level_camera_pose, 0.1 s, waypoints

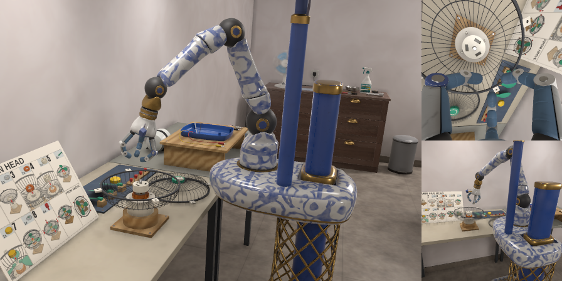R -237 471 1363, -26 96 -8, -87 -20 44, 36, tips 0 -26 133, 23 13 133, -23 13 133. Base. Camera 682, 1 28 96, 100 -4 0
R441618591474596492413480544036t500500500i500500500m500500500 B500500500

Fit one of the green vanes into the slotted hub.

R436621603456589491432473568033t500498501i498499500m502499500
